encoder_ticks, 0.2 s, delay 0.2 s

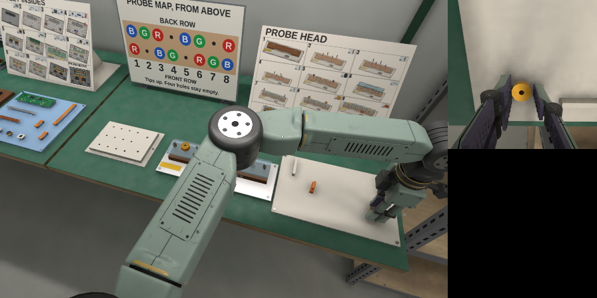R joints 2 98 91 80 82 90 8, 666 -397 30, 0 0 -100, 100 1 0, 29. Torso joints 585. Base. Camera 280 -122 621, 60 20 -77, 30 -95 -1
2068,3159,3086,2963,2985,3075,2133,29,585,0,0,2048

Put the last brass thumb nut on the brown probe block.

2068,3159,3086,2963,2985,3075,2133,0,585,0,0,2048
